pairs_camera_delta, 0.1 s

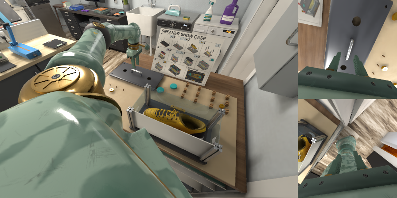R 242 197 127, 0 65 76, 39 70 -60, 38. L -91 -239 794, 0 65 76, -44 68 -59, 40. Base. Head 57 49. Camera 1411, 0 -65 -76

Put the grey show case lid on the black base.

R: position x=+0 y=+0 z=+0 | L: position x=+1 y=+4 z=+7 rotation rx=+0.5 ry=+0.3 rz=+0.4 | base forward=+0 left=+0 turn_left=+0.0 | head pan=-0.1 tilt=+0.0
